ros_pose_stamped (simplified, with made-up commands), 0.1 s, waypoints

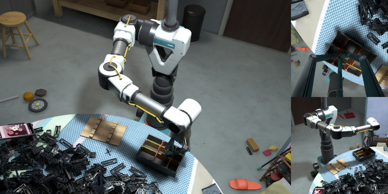R 490 231 71, -1 -7 -100, -2 -100 7, 6, tips 0 -10 197, 6 6 199, -8 6 198. Base. Camera 1193 334 1118, -66 -24 -71, -41 91 7
pose: {position: {x: 0.4902, y: 0.2308, z: 0.0715}, orientation: {x: 0.999, y: -0.010, z: -0.003, w: 0.034}}
gripper: {position: 0.0056}
thumb: {thumb_x: 0.0000, thumb_y: -0.0098, thumb_z: 0.1972}
index: {index_x: 0.0059, index_y: 0.0059, index_z: 0.1985}
middle: {middle_x: -0.0075, middle_y: 0.0059, middle_z: 0.1982}
base: {forward: 0.0000, left: 0.0000, turn_left: 0.000}

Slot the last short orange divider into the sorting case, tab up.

pose: {position: {x: 0.4909, y: 0.2314, z: 0.1157}, orientation: {x: 0.997, y: -0.012, z: 0.061, w: -0.041}}
gripper: {position: 0.0339}
thumb: {thumb_x: 0.0000, thumb_y: -0.0258, thumb_z: 0.1992}
index: {index_x: 0.0220, index_y: 0.0129, index_z: 0.1995}
middle: {middle_x: -0.0215, middle_y: 0.0129, middle_z: 0.1992}
base: {forward: 0.0000, left: -0.0008, turn_left: 0.000}
